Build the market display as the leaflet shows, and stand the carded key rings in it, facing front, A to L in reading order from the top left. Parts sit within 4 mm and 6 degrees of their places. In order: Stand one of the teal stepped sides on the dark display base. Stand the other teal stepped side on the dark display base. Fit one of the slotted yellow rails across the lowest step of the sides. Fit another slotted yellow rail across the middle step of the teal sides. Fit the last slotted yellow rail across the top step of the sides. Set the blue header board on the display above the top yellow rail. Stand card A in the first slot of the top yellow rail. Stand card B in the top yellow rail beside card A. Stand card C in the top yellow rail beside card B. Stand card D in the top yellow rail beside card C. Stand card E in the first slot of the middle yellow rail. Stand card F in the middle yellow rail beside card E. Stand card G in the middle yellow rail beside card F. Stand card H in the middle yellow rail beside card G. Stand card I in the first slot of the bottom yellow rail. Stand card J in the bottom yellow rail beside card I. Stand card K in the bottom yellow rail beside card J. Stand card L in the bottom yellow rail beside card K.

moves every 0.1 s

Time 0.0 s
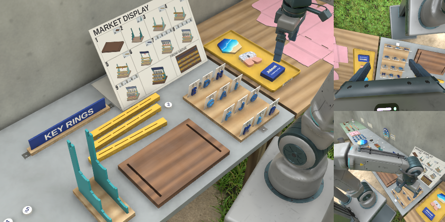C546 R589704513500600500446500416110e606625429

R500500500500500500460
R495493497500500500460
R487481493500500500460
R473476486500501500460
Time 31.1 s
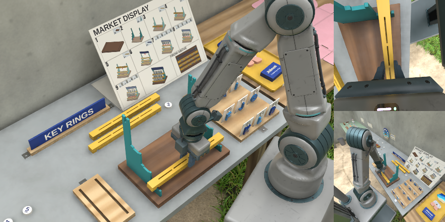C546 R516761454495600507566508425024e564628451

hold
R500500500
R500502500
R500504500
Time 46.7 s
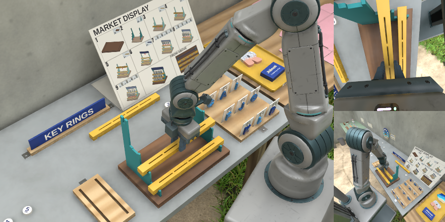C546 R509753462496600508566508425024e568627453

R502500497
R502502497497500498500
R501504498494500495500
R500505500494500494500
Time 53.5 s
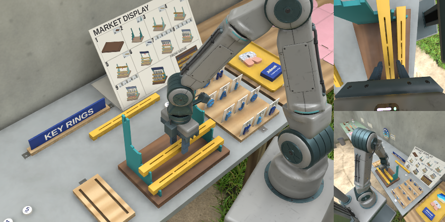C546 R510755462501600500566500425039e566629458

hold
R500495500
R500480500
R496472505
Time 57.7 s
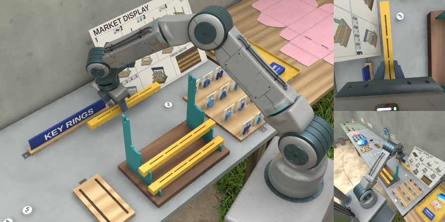C546 R465757509520596518567500426024e529660480

R518446479
R522448475
R523450473500500500500
R523451473
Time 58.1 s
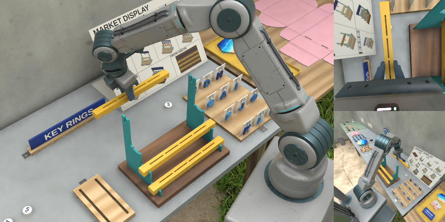C546 R472736500519596519567502426024e541645472

R523451473501500500500
R523451473
R523451473501501501500
R524451473
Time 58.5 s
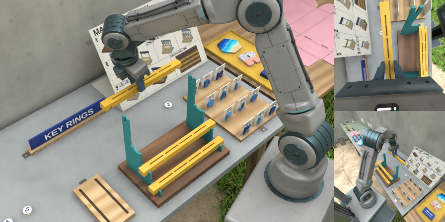C546 R482716489518596521567504426024e554634461

R524451473
R523451473501500500500
R523451473
R524461472501500501500
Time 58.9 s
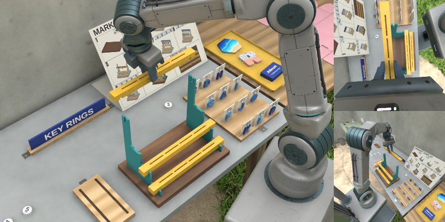C546 R490699479517596522566505425024e567627450

R524479472
R520507477501500500500
R513535485501500500500
R506553493
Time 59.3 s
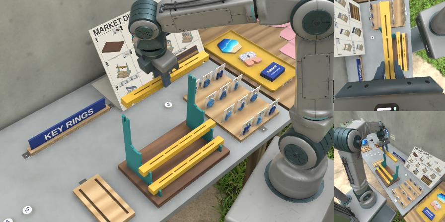C546 R499697468516596523566507425024e575624443

R502558497500500501500
R501554499
R501548499501500501500
R500543500
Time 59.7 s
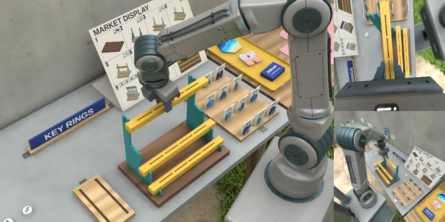C546 R499719468515596524566508425024e570626446

R500542499e483507516
R500540500
R500535500
R500525500
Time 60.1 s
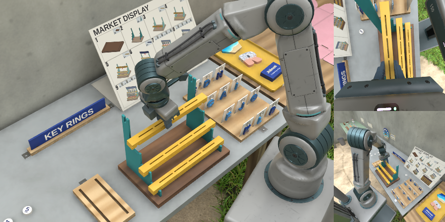C546 R499735467515596524566508426024e563629452

R500512500
hold
hold
hold
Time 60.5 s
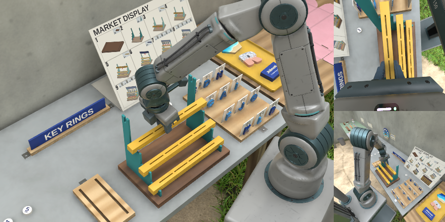C546 R499738467515596524566509426024e561629453

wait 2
R500501500
R500503500
R499505499
R500505499
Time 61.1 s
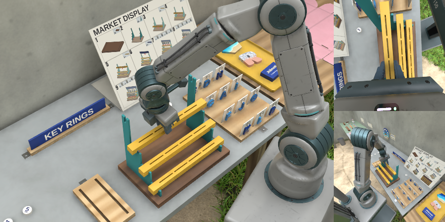C546 R499739467515596524566509426024e560630453

R502504497
R503502497499500499500
R501502498497500497500
R500503500495500495500
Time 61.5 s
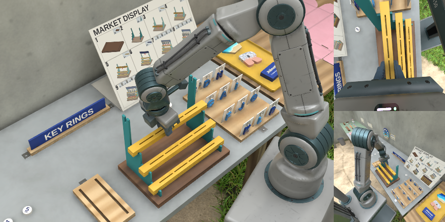C546 R500740467516596523566507425024e559630454

R499504501495500496500
R501502501497500497500
R502501502
R503501504
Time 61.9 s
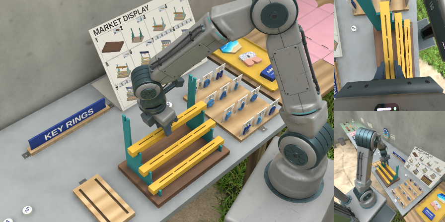C546 R500741467520596518566500425024e557631456

R504501504
R503501504500500500500
R501502501
R499502499
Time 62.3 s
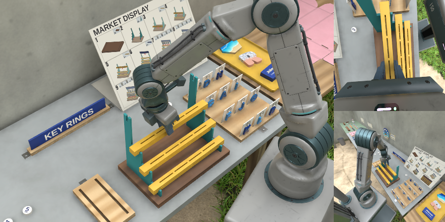C546 R501742468520596518566500425024e558631457

R497504498
R497504498
hold
hold
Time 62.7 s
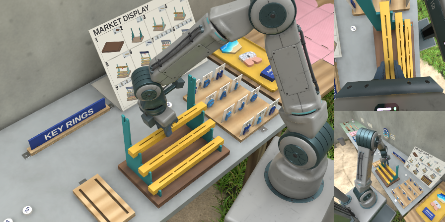C546 R500743468520596518566500425024e557632457

R500500500
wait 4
R500500500500500500515
hold
hold
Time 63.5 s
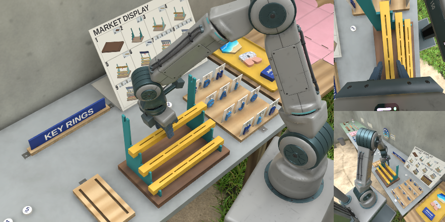C546 R500743468520596518566500425039e557632457

hold
R500492500
R500478500
R495466502500500501500
R487464506
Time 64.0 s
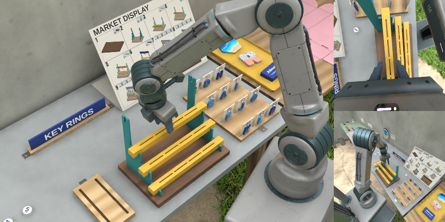C546 R500737467520596518566500425039e560630455

R472473512498500502500
R457488517496500504500
R448502521494500506500
R445511522494500507500
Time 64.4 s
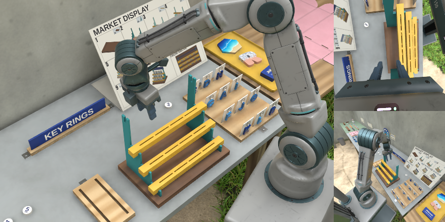C546 R484729474515598514566500425039e554633460

R445514522493500508487
R444516521493500508500
R444516522493500509500
R444517521493500509500
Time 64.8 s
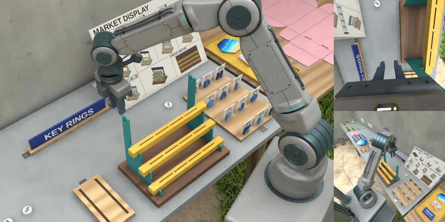C546 R462735483505600504566500425026e541645471

R444516521492500510500
R444516521492500509500
R444517521493499509500
R445519520494499508500
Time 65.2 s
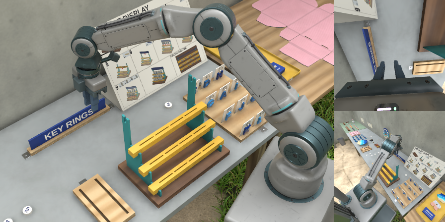C546 R441741491493600494567500425026e528661480

R449523518494500508500
R455528517495500507500
R466531512496500505500
R479531507498500503500
